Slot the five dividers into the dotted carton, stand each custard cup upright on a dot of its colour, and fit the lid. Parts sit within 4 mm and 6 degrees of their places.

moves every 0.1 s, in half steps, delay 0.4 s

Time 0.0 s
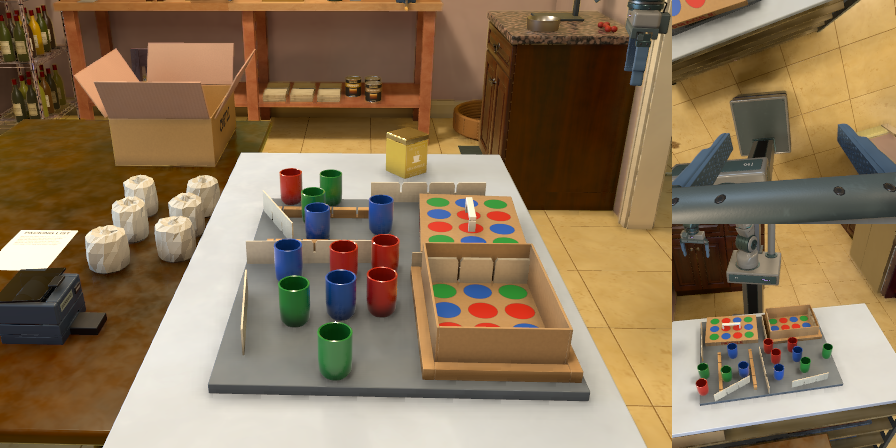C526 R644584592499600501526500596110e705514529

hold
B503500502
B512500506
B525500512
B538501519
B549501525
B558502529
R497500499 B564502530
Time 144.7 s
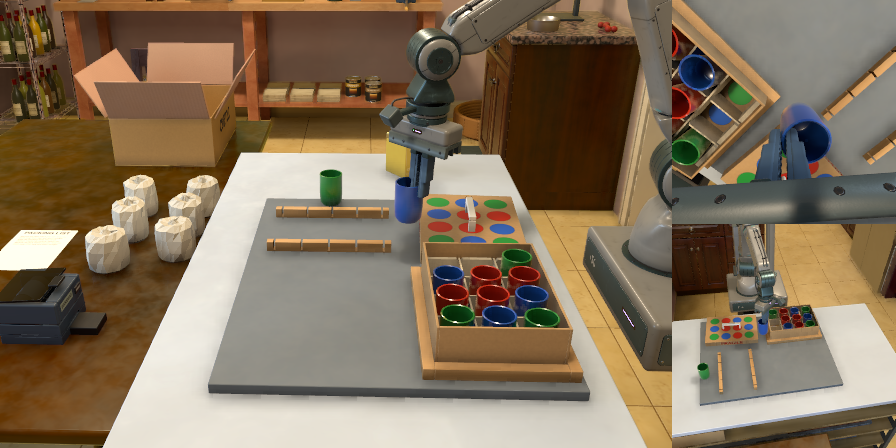C526 R537616516495600503426495567005e617517526

R564520452500506500500
R543520469499504498500
R522516484
R508508494500502500500
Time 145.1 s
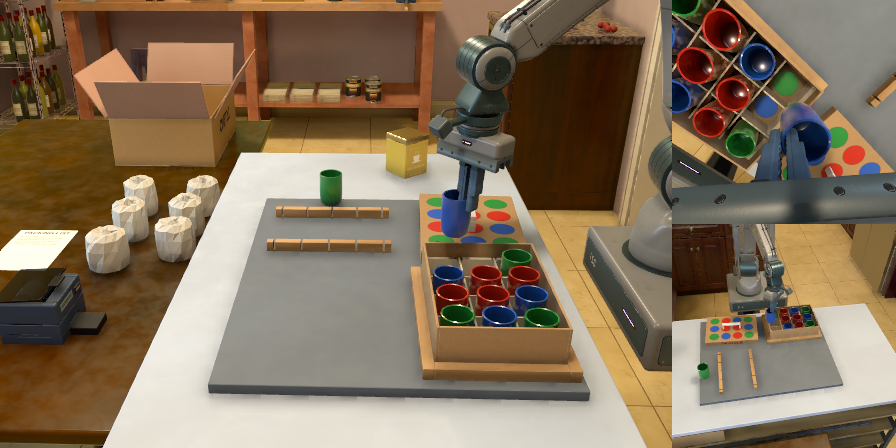C526 R555617503496600503430495571005e630514522

hold
hold
hold
R498516501
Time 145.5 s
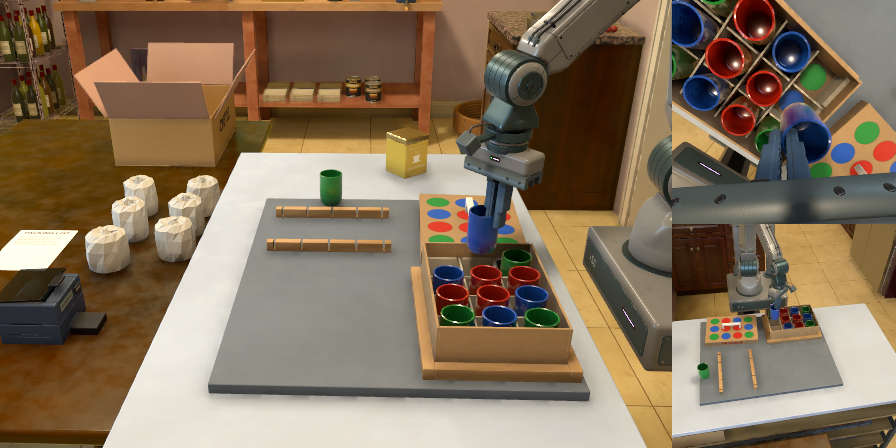C526 R561620498496600503432495573005e632514521

R500534500
R500556500
R500566500
R500566500
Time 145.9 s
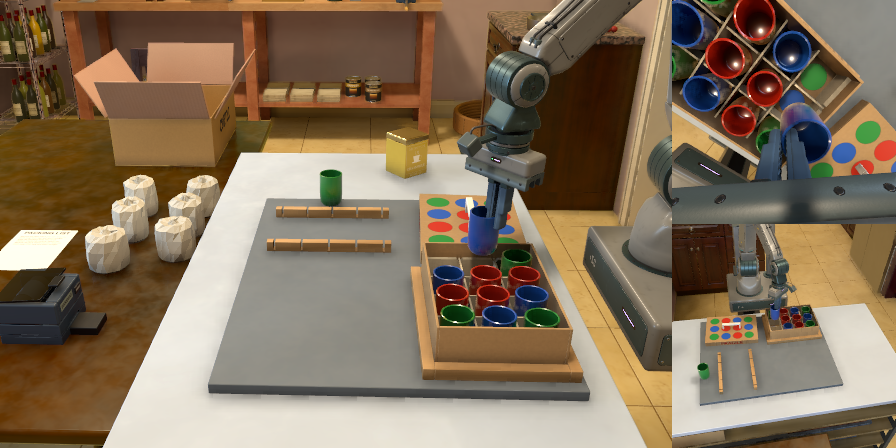C526 R561621498496600503432495573005e632514521

R500556500
R500540500
R501526502
R501512502
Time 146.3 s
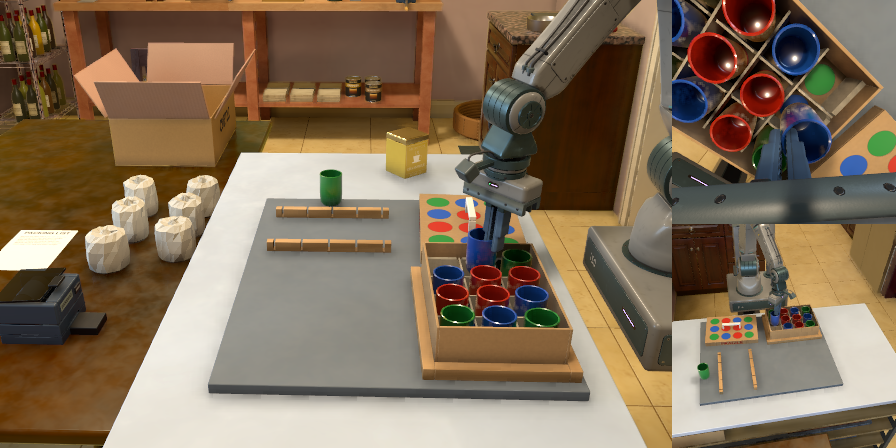C526 R560632498496600503432495573005e625515521

R500504500
hold
hold
R500500500500498500512
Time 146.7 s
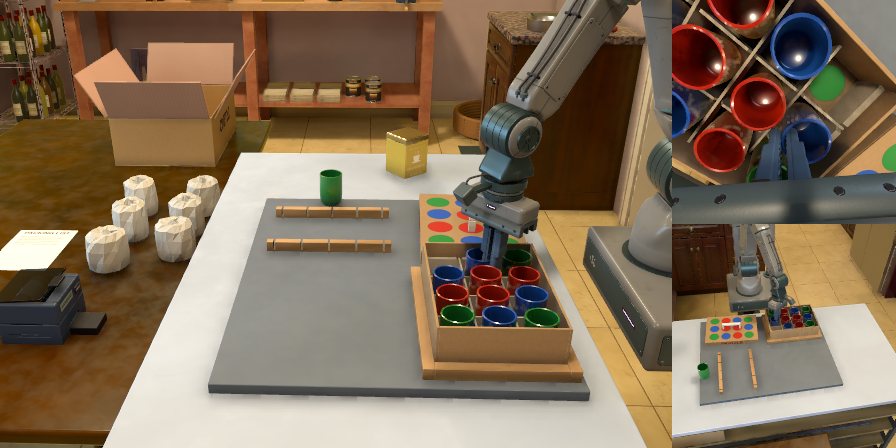C526 R560640498496600503432495573005e618517521

hold
hold
hold
R500498500
R500480500
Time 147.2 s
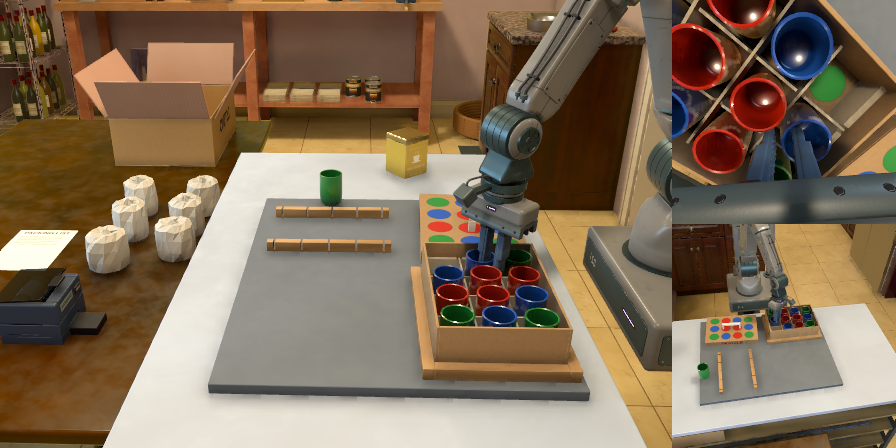C526 R560640498496600503431495573017e618517521

R498460505500502500500
R487444521
R474442541
R454460567
R442484585
R435498594
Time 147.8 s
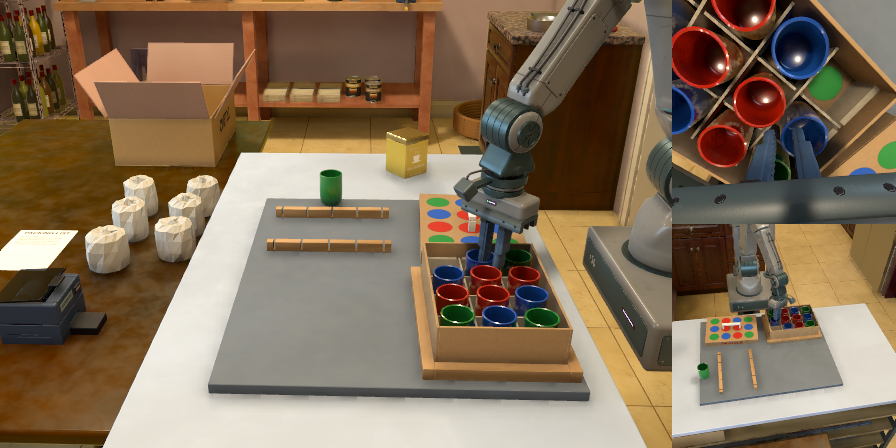C526 R560635499496600503432495573017e623516522

R433500595
R435500594
R435500594
R435500594
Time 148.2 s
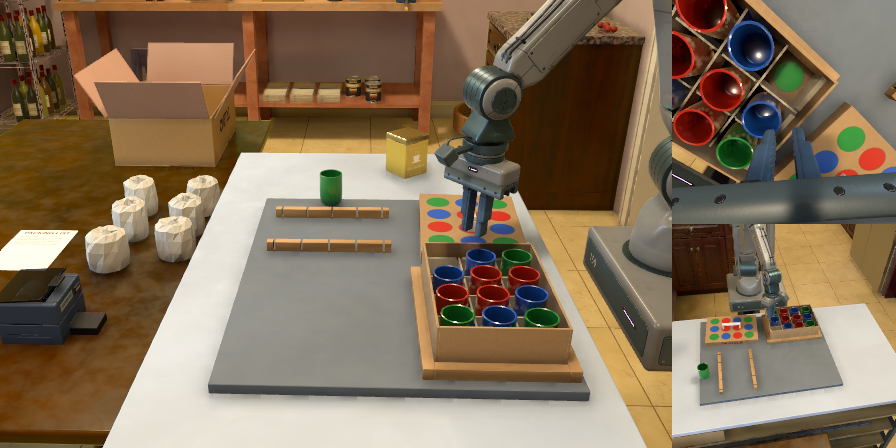C526 R552628511496600503432495573017e623516524

R435500594
R435500594e453528548
R435500594
R436500596
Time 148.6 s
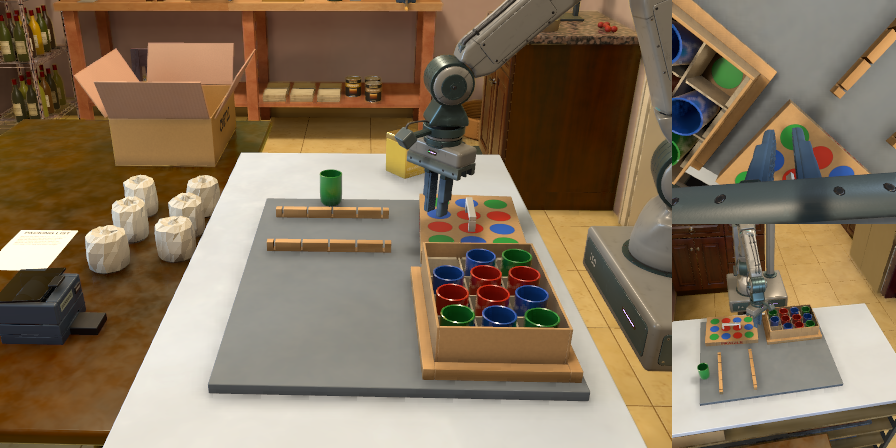C526 R538628533496600503432495573017e611520532

R435500594
R435500594
R435500594
R435500594
